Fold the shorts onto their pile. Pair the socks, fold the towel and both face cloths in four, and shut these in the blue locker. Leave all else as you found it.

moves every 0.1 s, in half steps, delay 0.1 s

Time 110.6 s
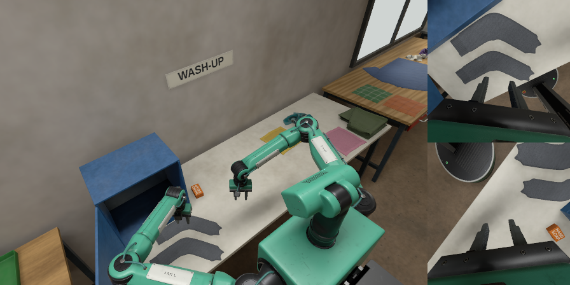C541 R510772452501600500400501507042e592688484 L435777423500600499600500495042e412703335

R424558490500510500500 L431558512500470502500
R426560488500512502500 L433558513500472502500e507524523
R428564490500512502500 L433558513500470502500
R430566489500510502500 L436558515502470502500
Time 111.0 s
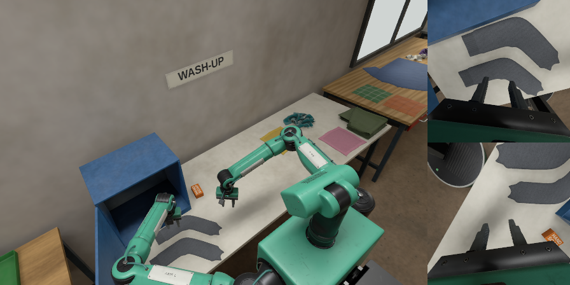C541 R493784451501600500401501515042e575697480 L420790425501600499599500517042e413709336

R434570488500510502500 L436560516502472502500
R437572485500512502500 L436560516500472502500
R444576486500512502500 L439562520500470500500
R452580488500512502500 L441564521500470502500
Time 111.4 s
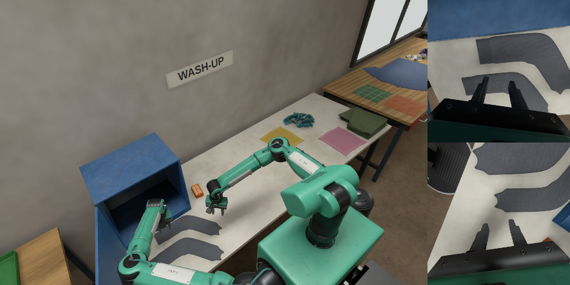C541 R479799448501600500403501523042e561708473 L406803428500600500593500537042e415715341

R463588492500510502500e453560457 L450568524500470502500
R474586494500510502500 L462568523502472502500
R487554495 L478544513
L495514503500494502500
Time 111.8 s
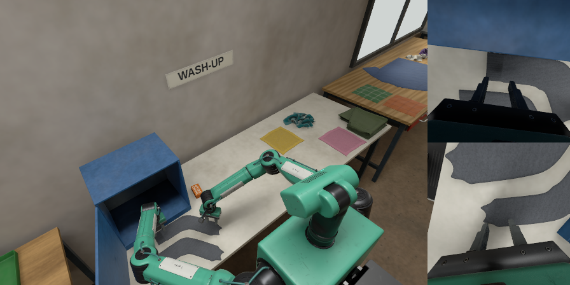C541 R470817446500600500405500530042e551720464 L395818433501600500583500556042e421725351

hold
R504496499
hold
hold
